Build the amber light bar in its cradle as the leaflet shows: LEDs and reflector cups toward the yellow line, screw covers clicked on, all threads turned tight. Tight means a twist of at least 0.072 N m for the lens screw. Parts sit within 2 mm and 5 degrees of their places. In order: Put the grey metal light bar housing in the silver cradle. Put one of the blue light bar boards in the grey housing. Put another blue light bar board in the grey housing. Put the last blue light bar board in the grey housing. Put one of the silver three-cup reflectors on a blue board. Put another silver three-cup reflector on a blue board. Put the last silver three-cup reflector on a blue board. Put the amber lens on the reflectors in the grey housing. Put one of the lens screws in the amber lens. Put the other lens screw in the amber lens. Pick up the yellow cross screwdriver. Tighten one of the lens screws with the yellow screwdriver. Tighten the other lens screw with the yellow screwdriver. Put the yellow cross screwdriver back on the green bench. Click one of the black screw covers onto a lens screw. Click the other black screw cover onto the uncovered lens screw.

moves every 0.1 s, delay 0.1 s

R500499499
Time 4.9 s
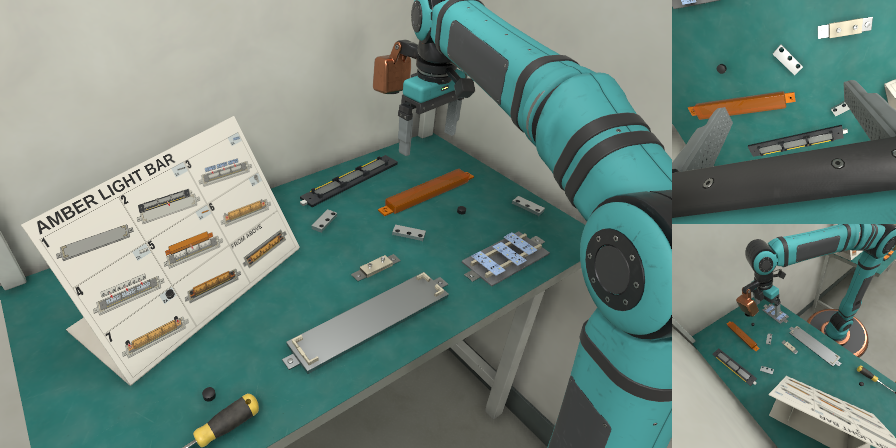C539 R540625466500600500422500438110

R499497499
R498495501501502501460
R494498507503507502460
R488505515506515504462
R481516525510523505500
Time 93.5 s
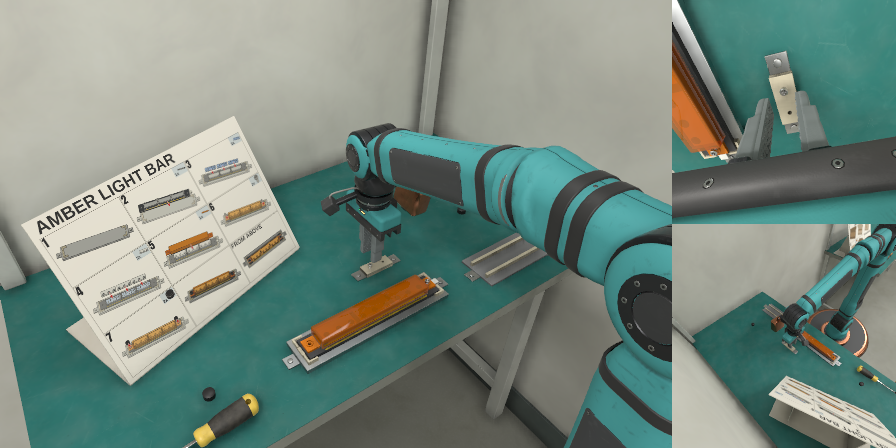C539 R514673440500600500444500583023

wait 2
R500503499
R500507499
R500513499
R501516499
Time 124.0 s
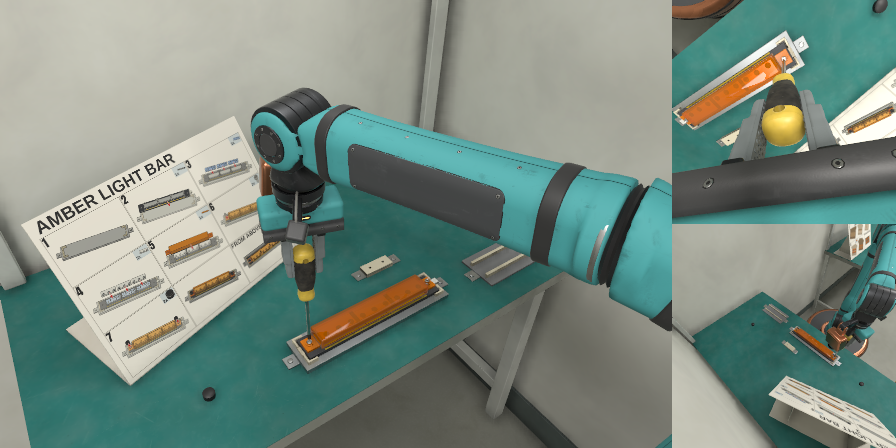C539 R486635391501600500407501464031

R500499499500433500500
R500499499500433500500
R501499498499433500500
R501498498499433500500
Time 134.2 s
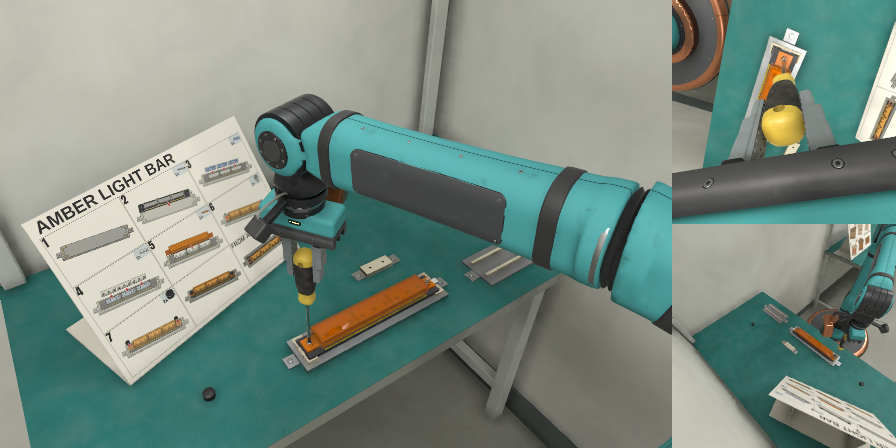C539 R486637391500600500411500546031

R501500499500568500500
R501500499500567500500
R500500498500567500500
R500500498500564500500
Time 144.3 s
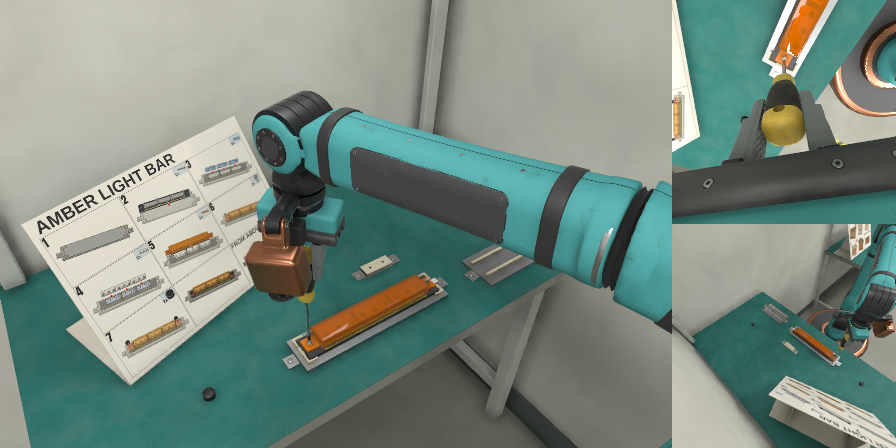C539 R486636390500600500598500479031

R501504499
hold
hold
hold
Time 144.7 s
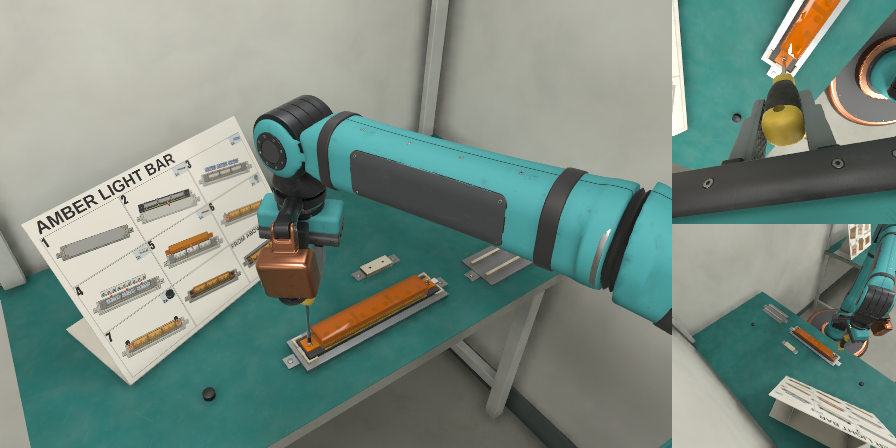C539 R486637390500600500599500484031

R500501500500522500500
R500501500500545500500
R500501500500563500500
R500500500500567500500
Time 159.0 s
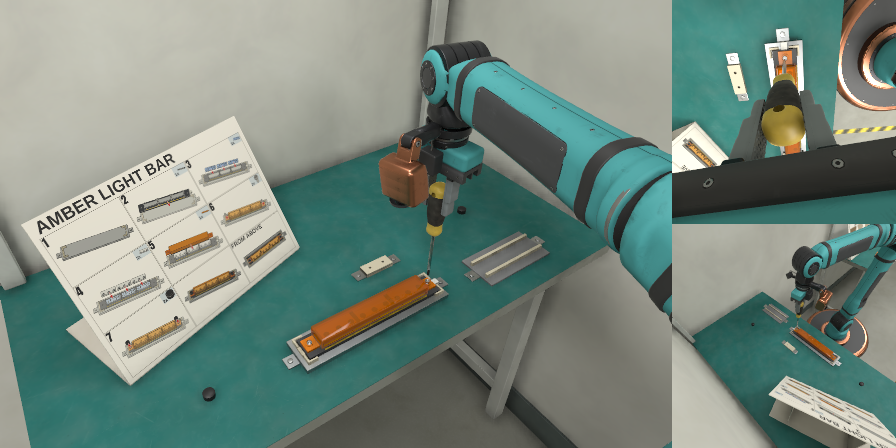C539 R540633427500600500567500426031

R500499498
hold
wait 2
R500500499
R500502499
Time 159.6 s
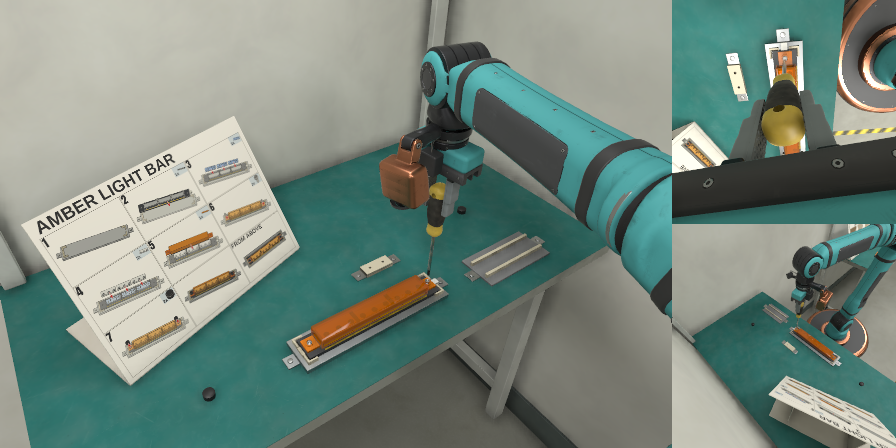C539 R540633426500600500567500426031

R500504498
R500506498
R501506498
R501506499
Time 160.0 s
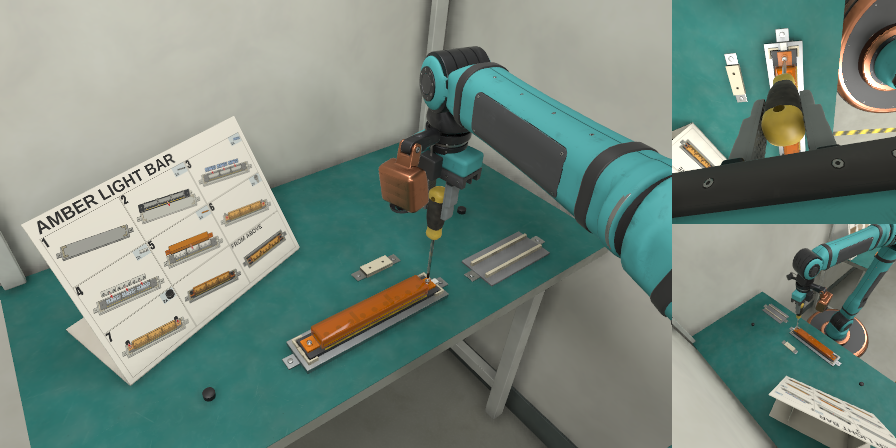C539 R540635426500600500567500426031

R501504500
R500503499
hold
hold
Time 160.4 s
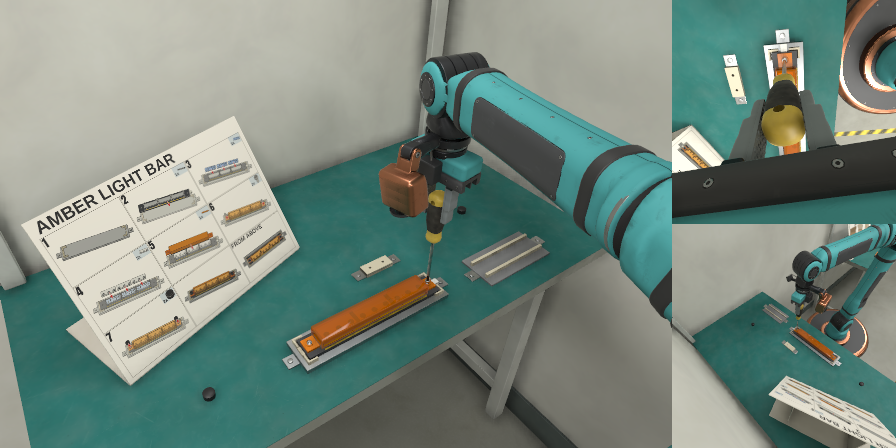C539 R540637426500600500567500426031

hold
hold
R500500499499500500500
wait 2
R501500499500522500500
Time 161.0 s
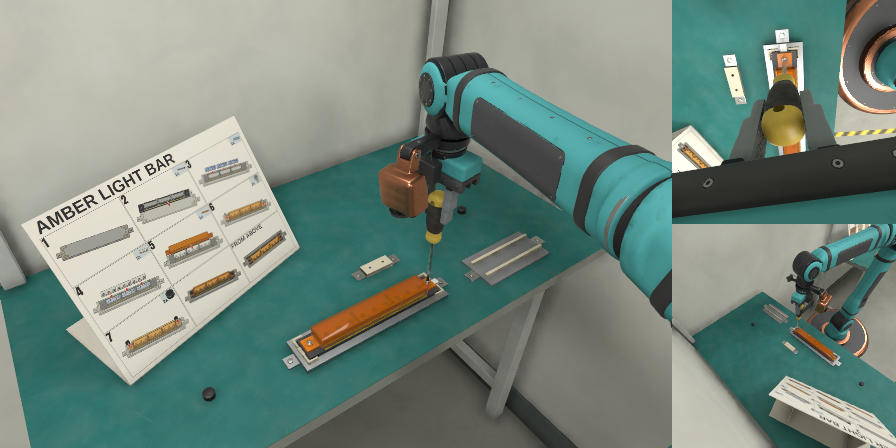C539 R540637426500600500567500426031

R501500500500544500500
R501500500500562501500
R501500500500566500500
R501500499500567500500
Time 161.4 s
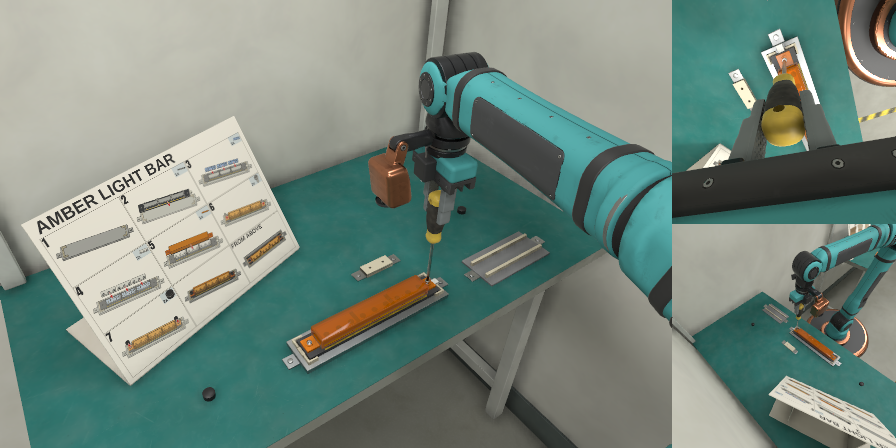C539 R540637426500600500533500406031

R501500499500567500500
R501500499500567500500
R501500499500567500500
R501500499500567500500
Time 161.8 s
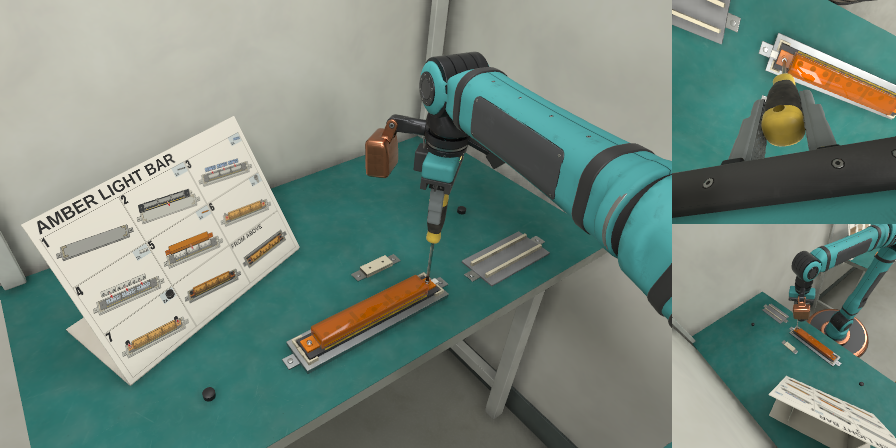C539 R540637427500600500455500411031

R501500499500567500500
R501500499500567500500
R501500499500567500500
R501500499500567500500
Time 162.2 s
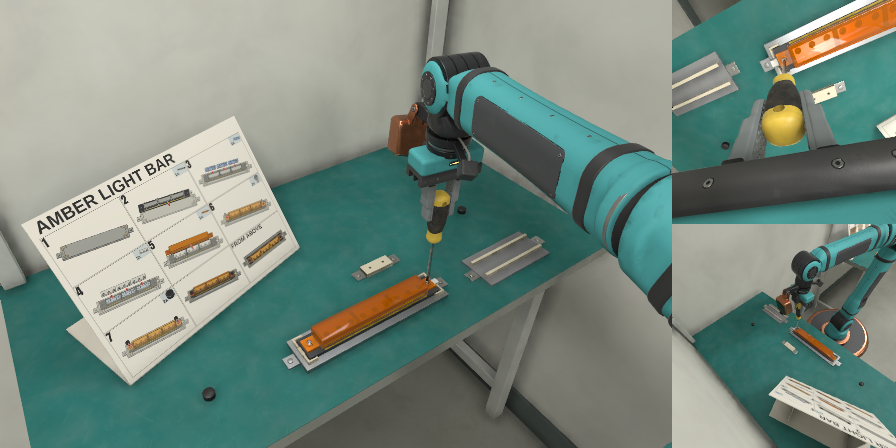C539 R540637427500600500405500470031

R501500499500567500500
R501500499500567500500
R500500499500567499500
R500500499500567499500
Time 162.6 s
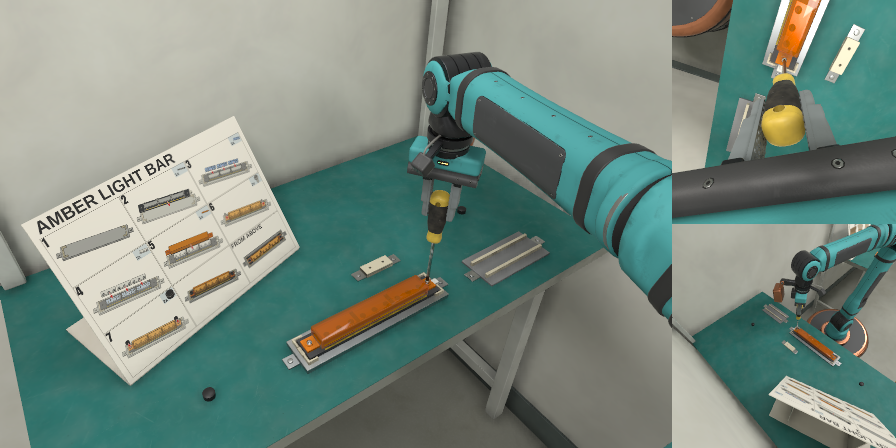C539 R541637427499600500412500547031

R500500498500567499500
R501500498500567500500
R500500498500567500500
R500500499500567500500
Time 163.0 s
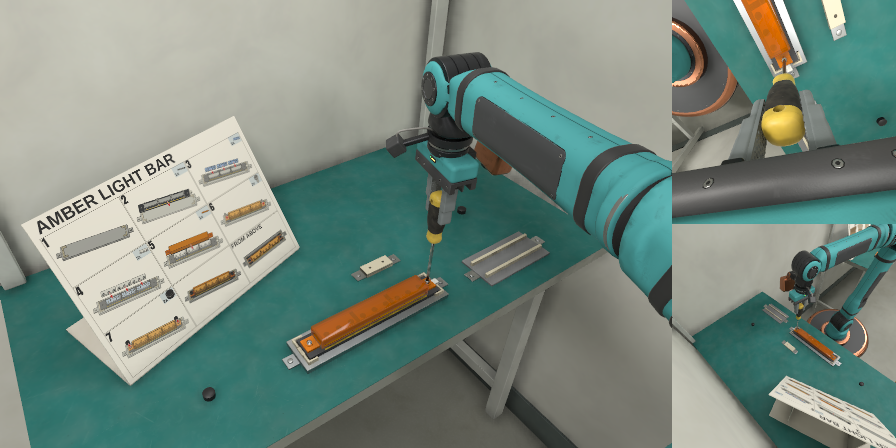C539 R541637426500600500472500596031

R500500499500566499500
R500500499500566500500
R500500499500563500500
R500500499500545500500
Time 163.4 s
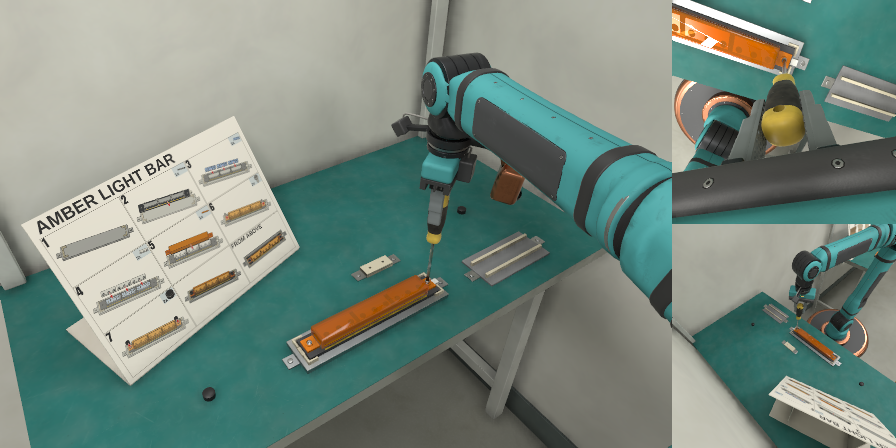C539 R540637426500600500541500591031

hold
hold
hold
R501500499500500500500
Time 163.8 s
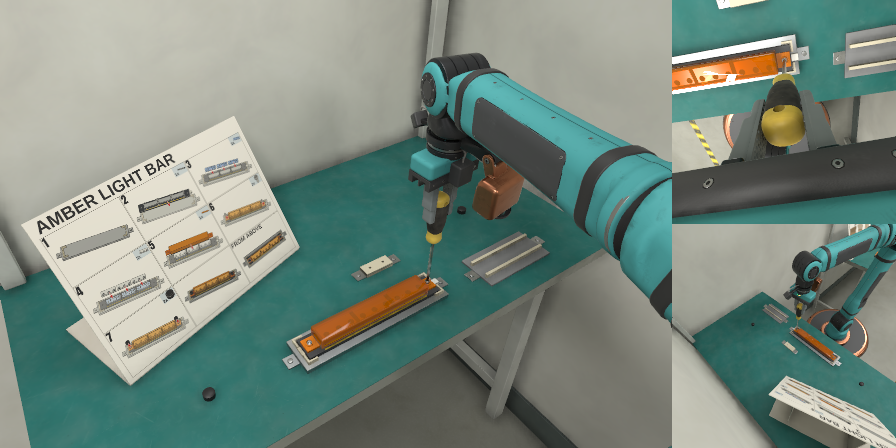C539 R540637426500600500579500561031

hold
hold
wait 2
R500496499500497500500
R500493499500491500500
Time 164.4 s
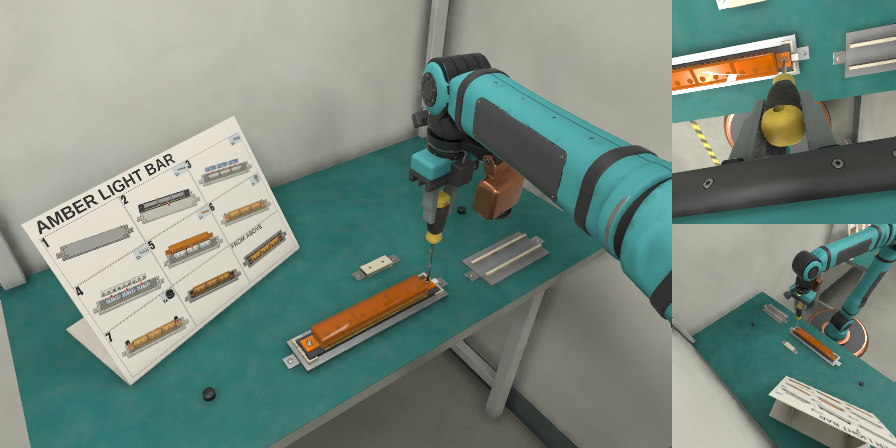C539 R540637426500600500580500560031

R501492500500472500500
R501494500500452500500
R501497500501438500500
R501498499501434499500
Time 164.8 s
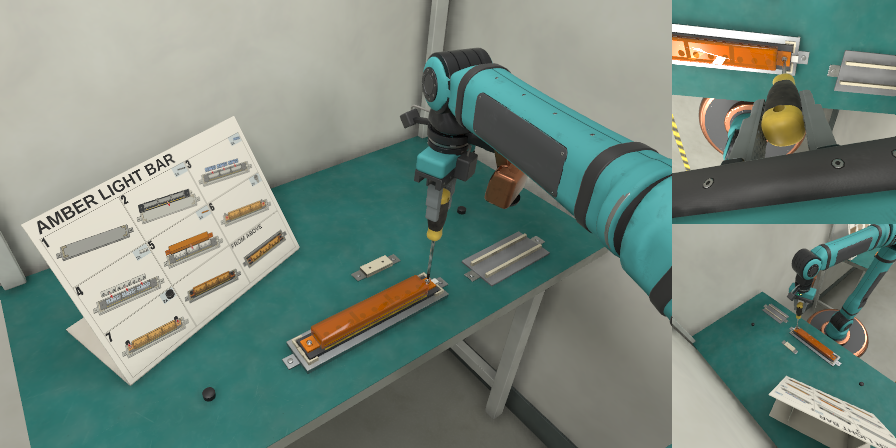C539 R540635426499600499553501585031

R501499499501434500500
R501499499501433500500
R500499500500433500500
R500498500501433500500
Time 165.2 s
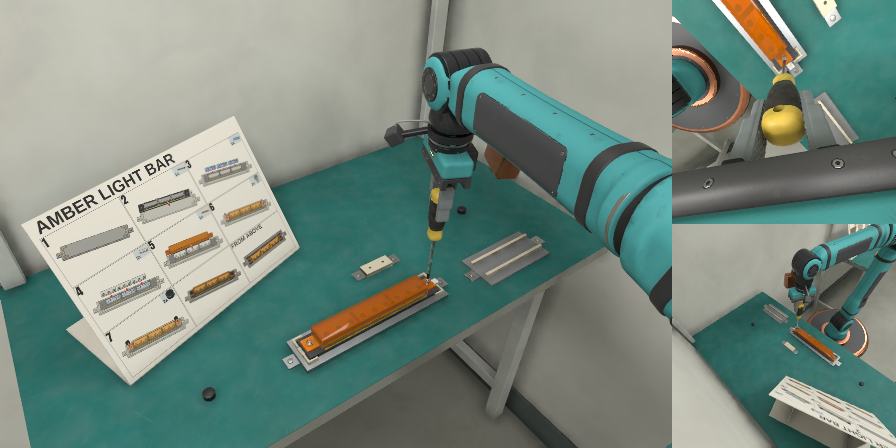C539 R541635426500600500476500597031

R500498500501433500500
R500499499500433500500
R500499499500433500500
R500499499500433500500
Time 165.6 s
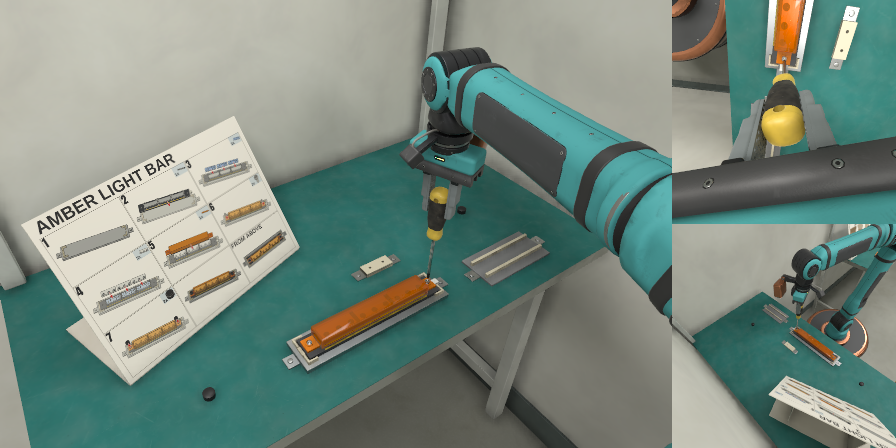C539 R540635426500600500413500550031

R500498500500433500500
R500498499500433500500
R500499499500433500500
R500499499500433501500
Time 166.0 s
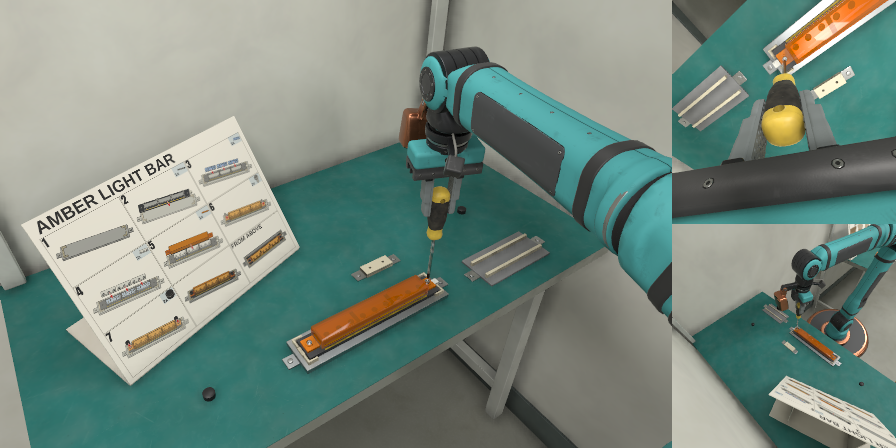C539 R540635427501600500404501472031

R500499499500433501500
R500498499500433501500
R500499499500433500500
R500499499500433500500
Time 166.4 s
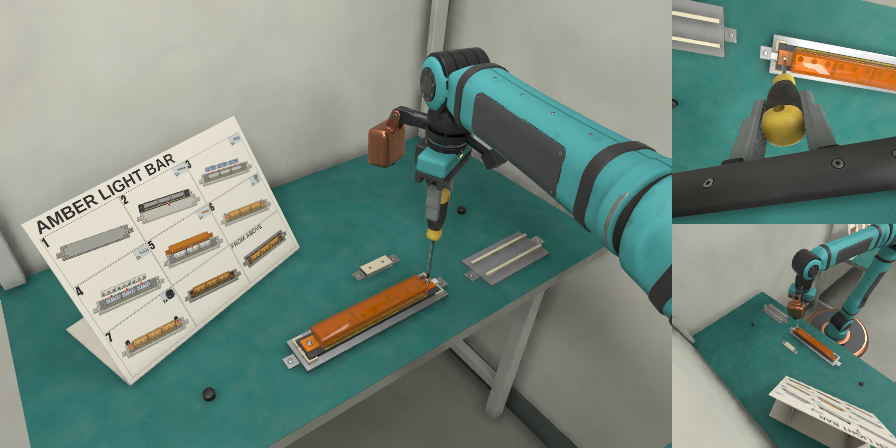C539 R540635427500600500454500411031

R500499499500433500500
R500498499500433500500
R500498498500433500500
R500499498500436499500
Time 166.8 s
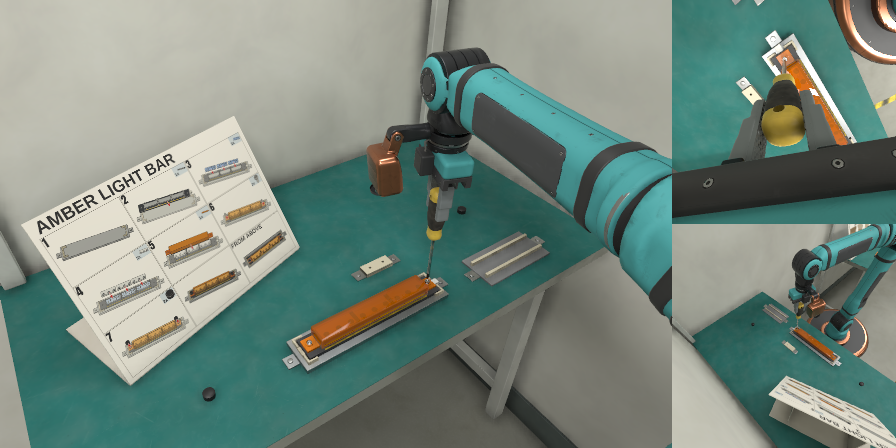C539 R540635427500600500532500405031

R500501499500455499500
R500503499500477500500
R500504499
R501504499500499500500
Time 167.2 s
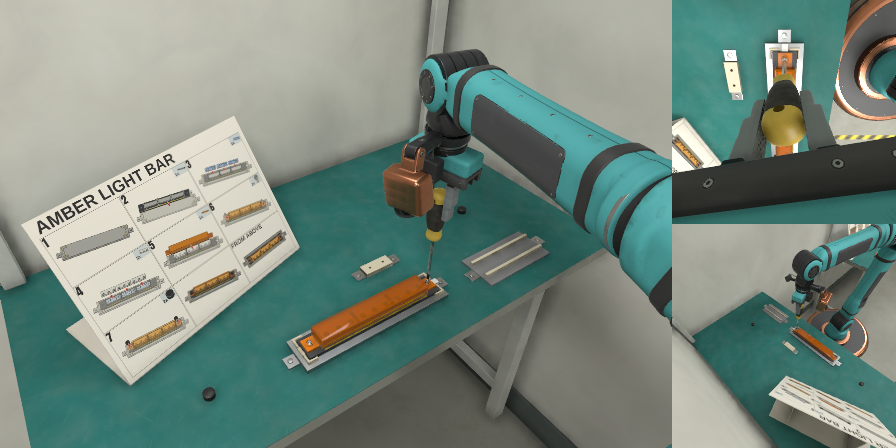C539 R540636426500600500573500432031

R501502499
hold
hold
hold
hold
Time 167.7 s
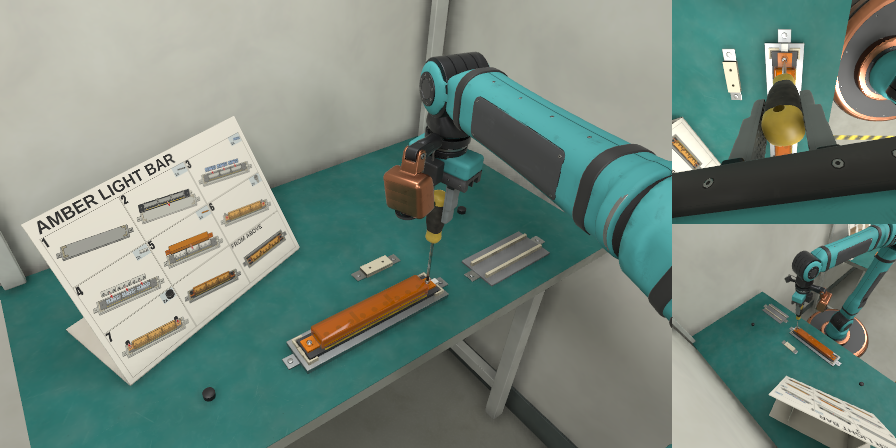C539 R540637426500600500574500432031

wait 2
R501501499500523500500
R501501500500545500500
R501501500500564500500
R500500500500567500500
R501500499500568500500
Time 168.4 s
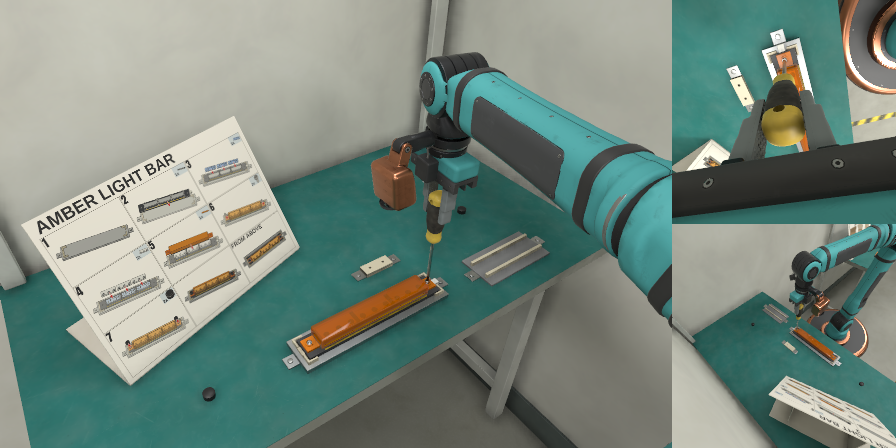C539 R540637427500600500541500409031

R501500499500568500500
R501500499500568500500
R501500499500568500500
R501500499500568500500
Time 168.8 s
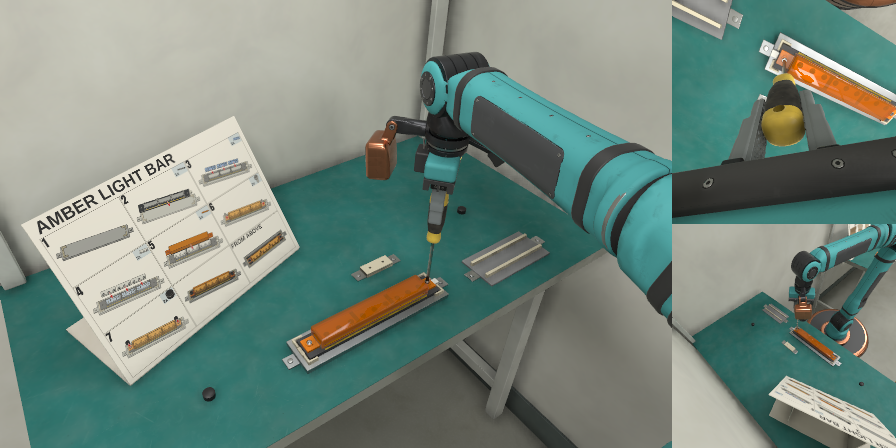C539 R540637427500600500461500408031

R501500499500568500500
R501500499500568500500
R501500499500568500500
R501500498500568499500
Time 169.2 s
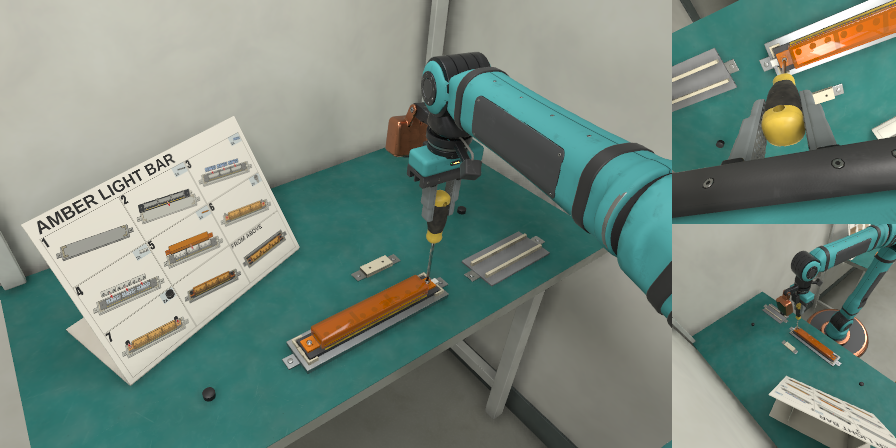C539 R540637427500600499406499465031

R500500498500568499500
R500500498500568499500
R500500498500567499500
R500500499500567500500
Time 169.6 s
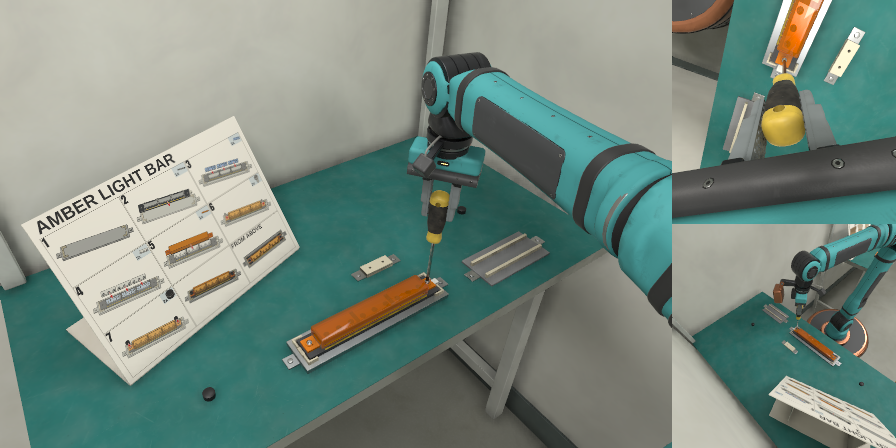C539 R541637427500600500406500535031

R500500499500568500500
R500500499500568500500
R500500498500568500500
R500500498500567500500
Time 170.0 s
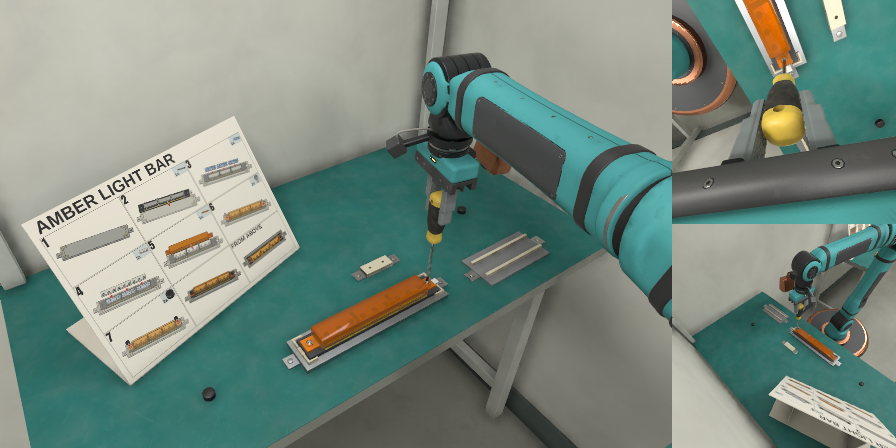C539 R540637426500600500471500596031

R500500499500568500500
R500500499500568500500
R500500499500564500500
R500500499500545500500
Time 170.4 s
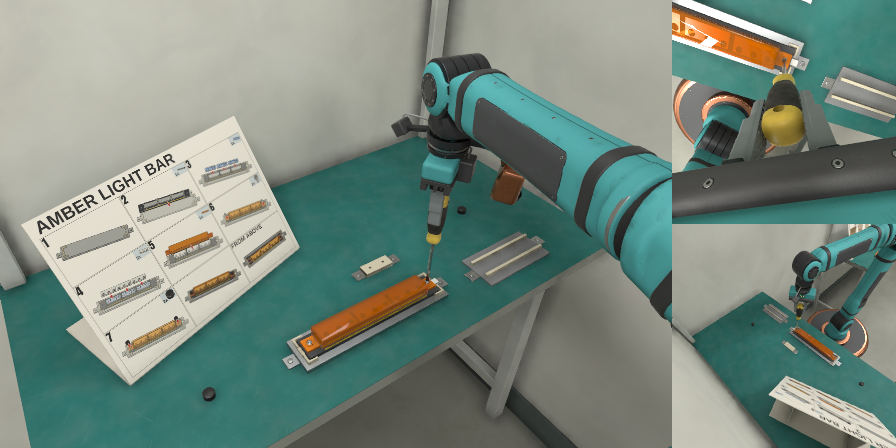C539 R540637426500600500549500587031

R500500499500523500500
hold
hold
R501500499500500500500
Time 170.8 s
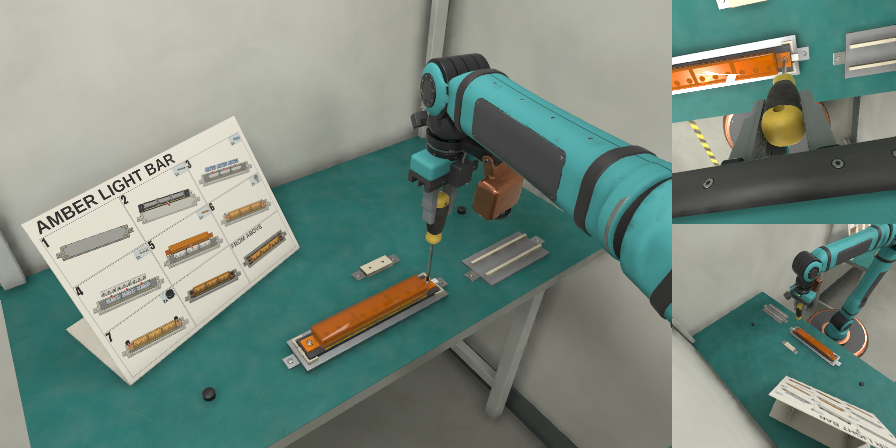C539 R540637426500600500579500561031

hold
hold
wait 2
R500496499500497500500
R500493499500491500500
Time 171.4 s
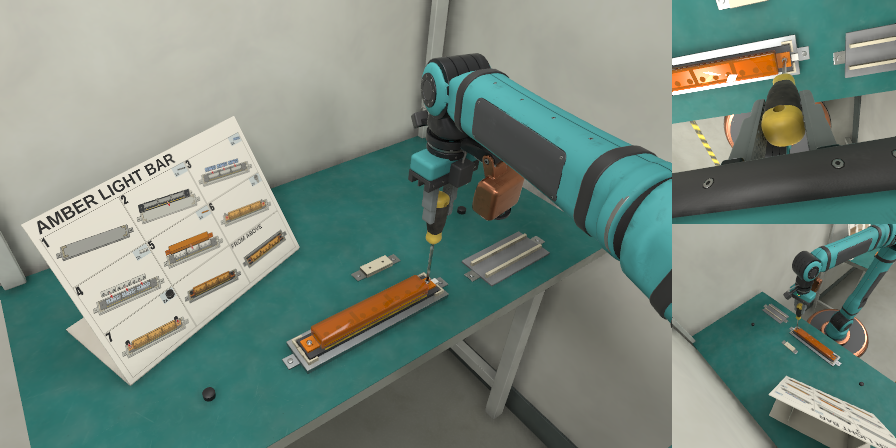C539 R540637426500600500580500560031

R501492499500472500500
R501494499500452500500
R501497500500438500500
R501498500501434500500
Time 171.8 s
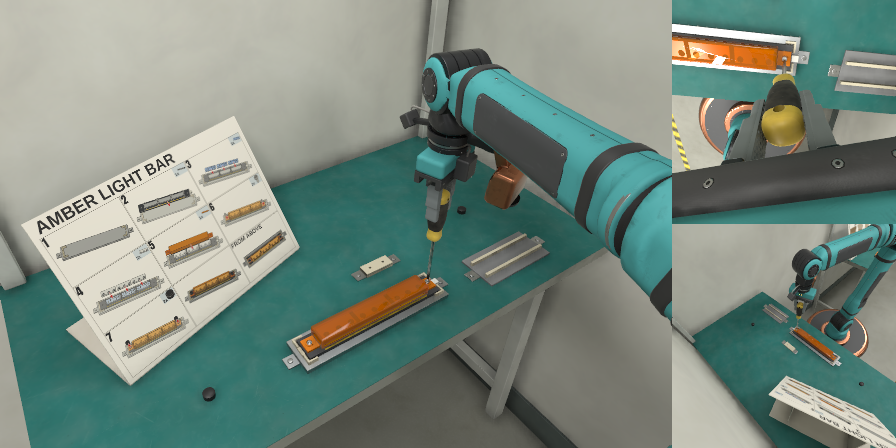C539 R540635426500600500553501585031

R501499500501434500500
R501499499501433500500
R500499499501433500500
R500499500501433500500
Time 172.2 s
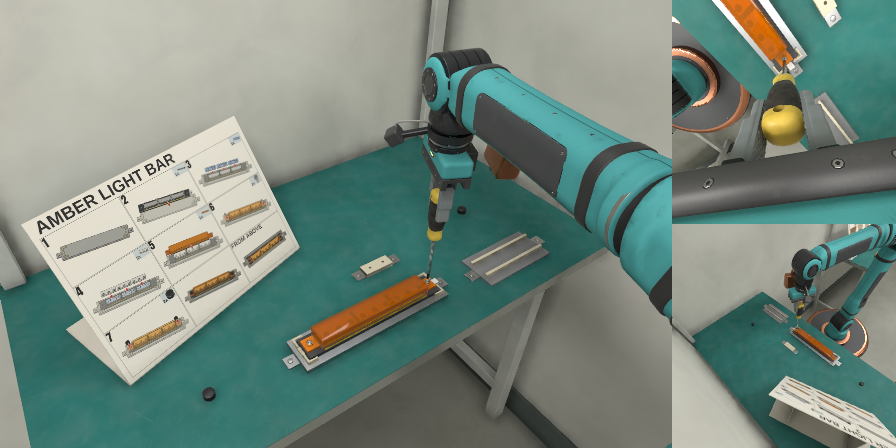C539 R541635426500600500476500597031

R500498500501433500500
R501498500500433500500
R500498499500433500500
R500499499500433500500
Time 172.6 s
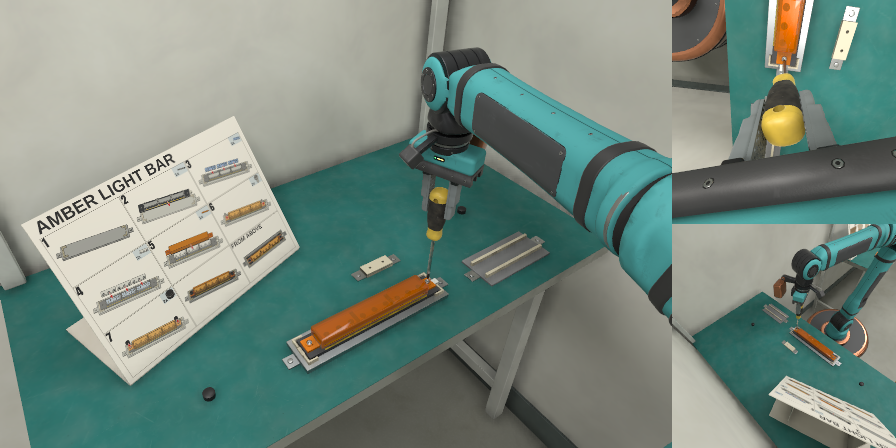C539 R540635427500600500413500550031

R500499499501433500500
R500499499500433500500
R500498499500433500500
R500499500500433500500
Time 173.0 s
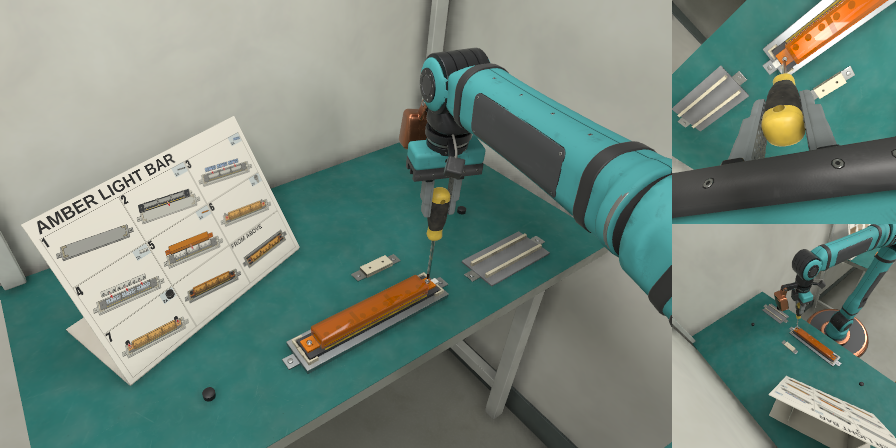C539 R540635427501600500404501472031

R500499500500433501500
R500499499500433501500
R500498499500433500500
R500498499500433500500
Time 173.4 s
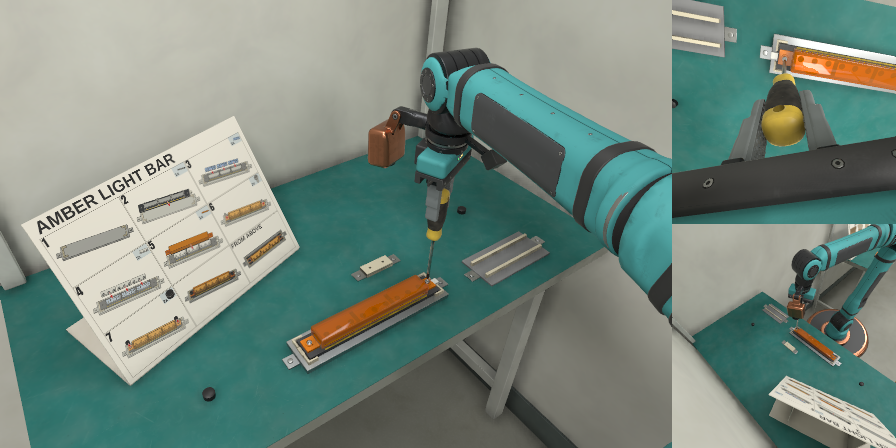C539 R540635427500600500445500416031

R500499499500433500500
R500499498499433500500
R500499498500433500500
R500499498500436499500
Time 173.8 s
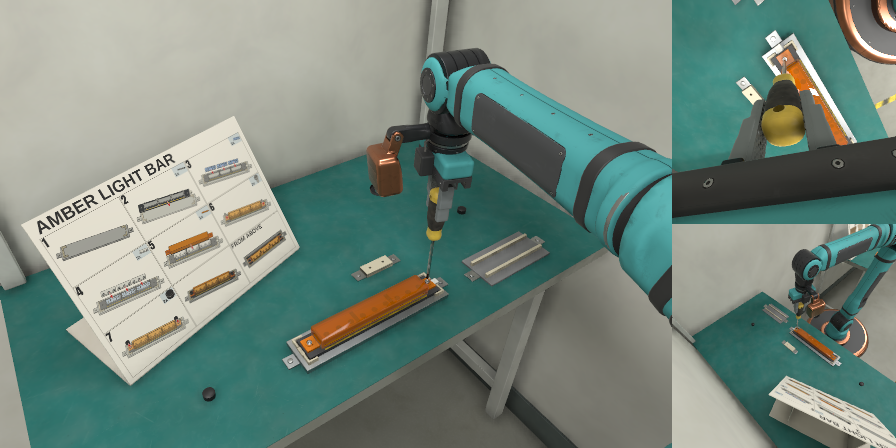C539 R540635427500600500522500403031

R500501499500455500500
R500503499500477499500
R501504499
R501504499500499500500
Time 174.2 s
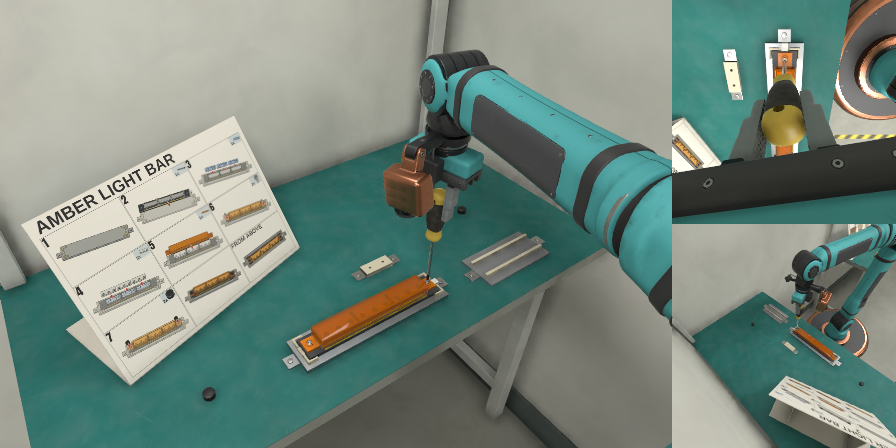C539 R540636426500600500573500432031

hold
hold
hold
hold
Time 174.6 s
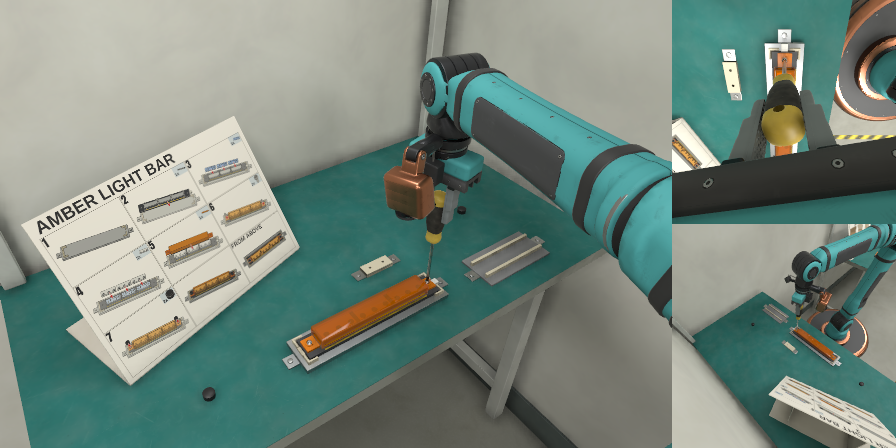C539 R540637426500600500574500432031

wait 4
R500500499500523500500
R500500500500545500500
R500500500500563500500
R501500500500567500500
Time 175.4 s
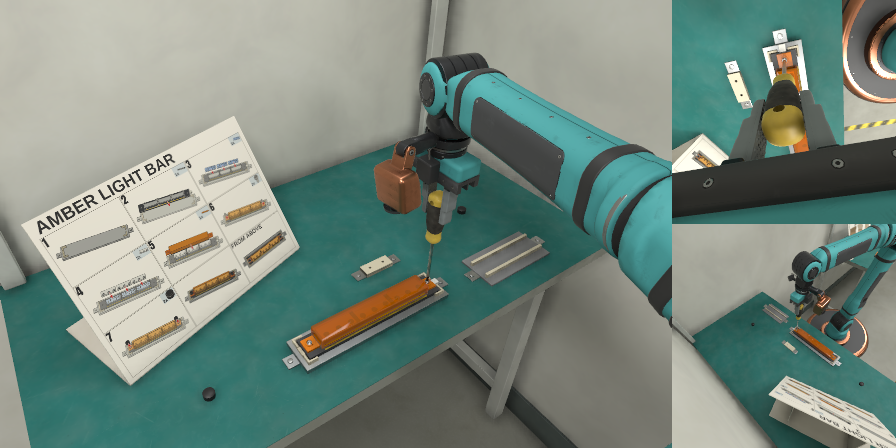C539 R540637427500600500549500413031

R501500499500568500500
R501500499500569500500
R501500499500569500500
R501500499500568500500
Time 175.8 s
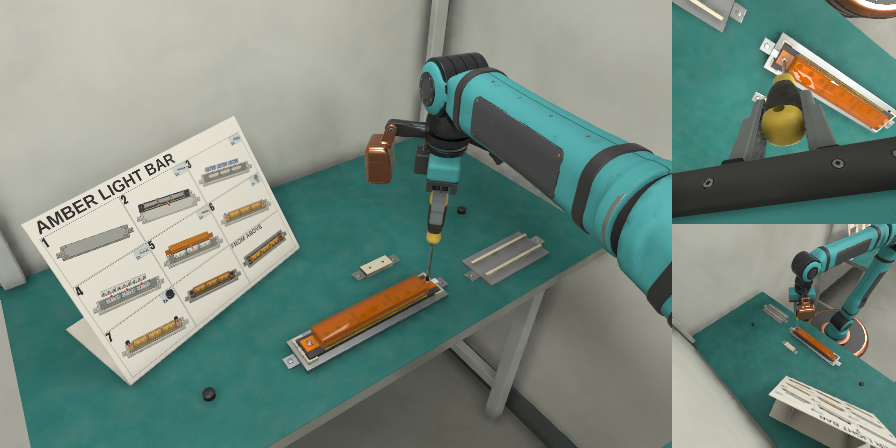C539 R540637427500600500471500404031

R501500499500568500500
R501500499500568500500
R501500499500568500500
R501500499500568500500
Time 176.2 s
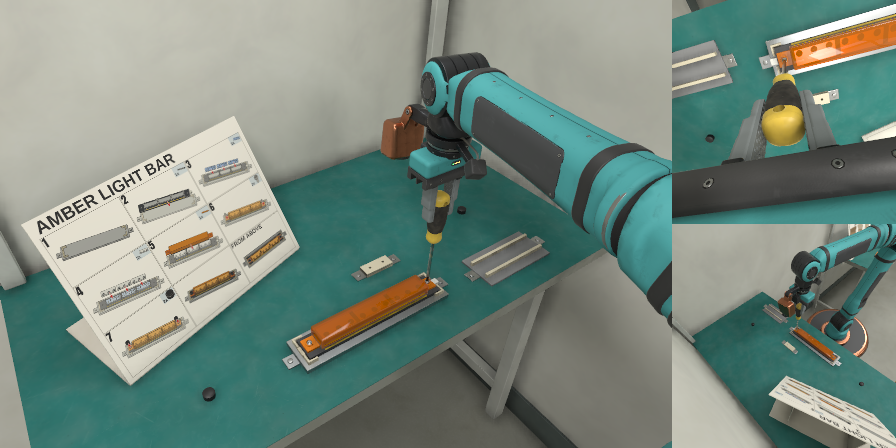C539 R540637427500600500410500455031

R501500498500568499500
R500500498500568499500
R500500498500568499500
R500500498500568500500
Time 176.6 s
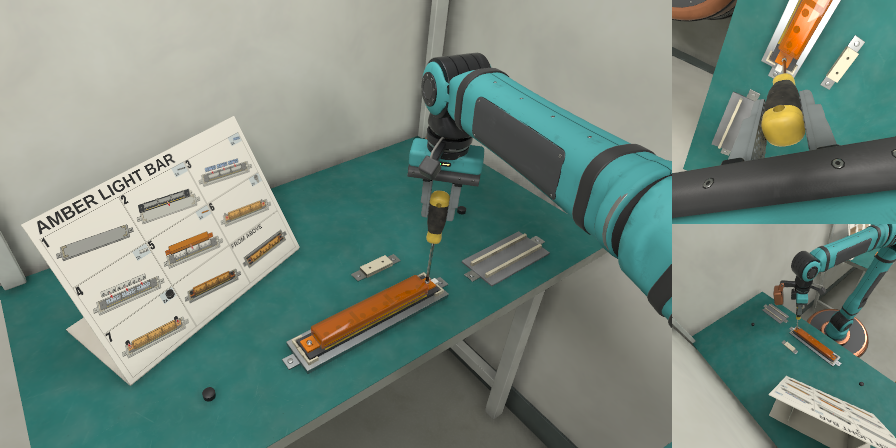C539 R540637427500600500406500534031

R501500499500568500500
R500500499500568500500
R500500499500568500500
R500500499500568499500
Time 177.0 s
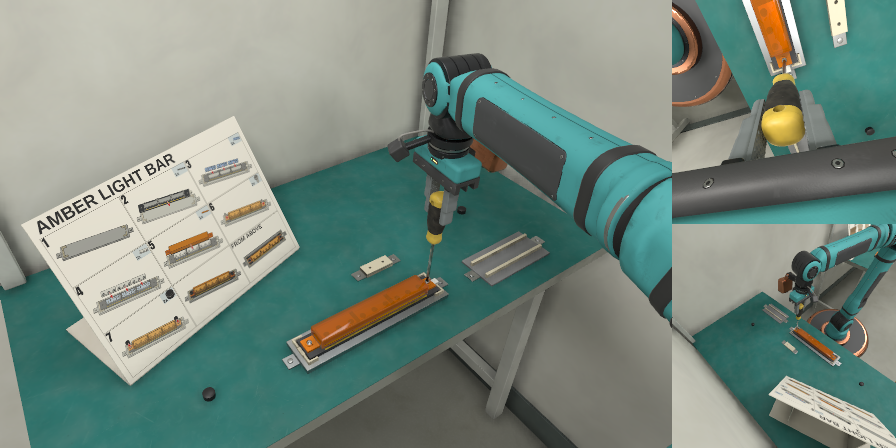C539 R540637426499600500461500592031

R500500499500568500500
R500500499500568500500
R500500499500568500500
R500500499500564500500
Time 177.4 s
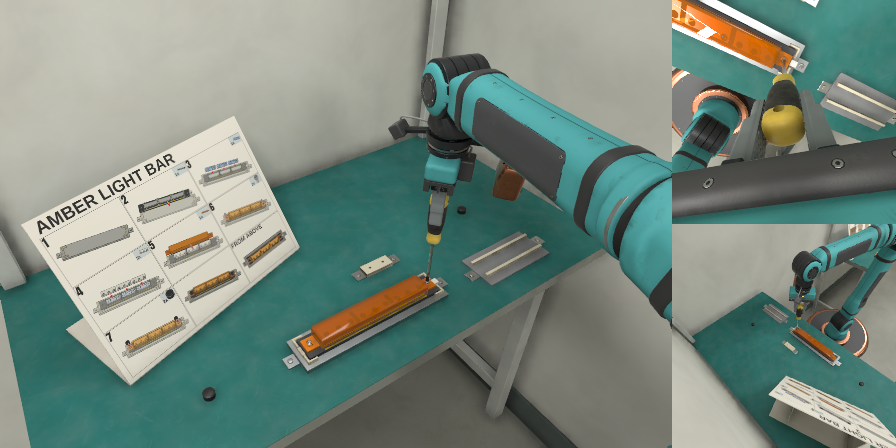C539 R540637426500600500540500592031

R500500499500545500500
R500500499500523500500
hold
R501500499500501500500
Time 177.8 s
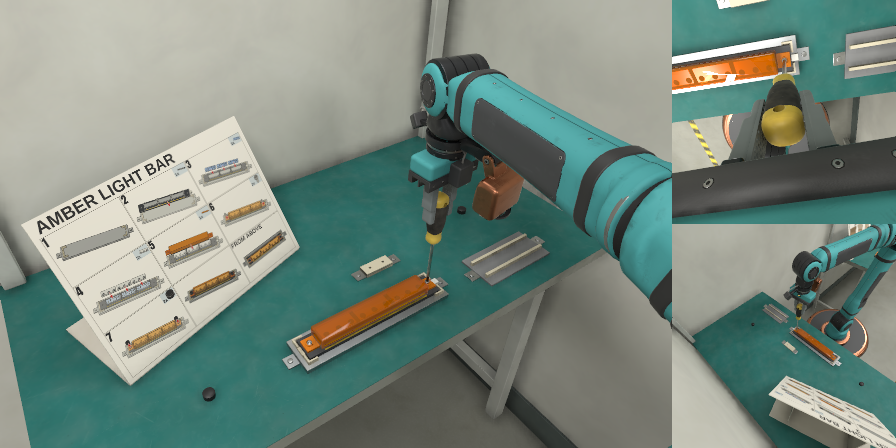C539 R540637426500600500579500561031

hold
hold
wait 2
R500496499500496500500
R500493499500491500500
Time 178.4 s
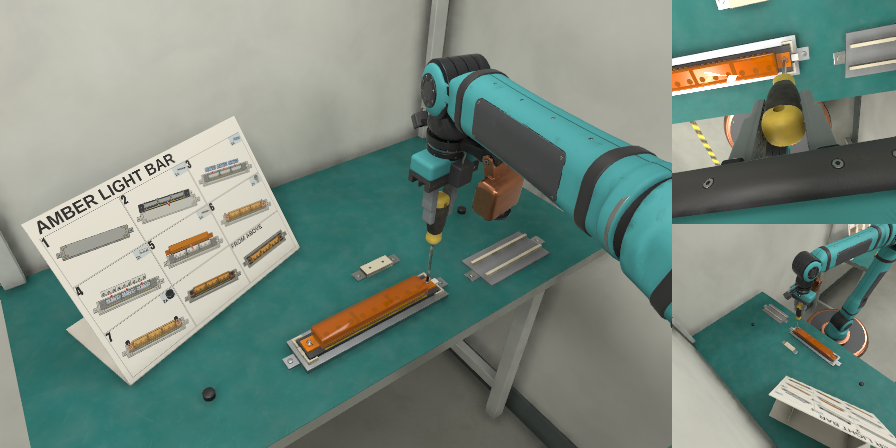C539 R540637426500600500580500560031

R500492499500472500500
R501494499500453500500
R501497500500438500500
R501498500501434500500
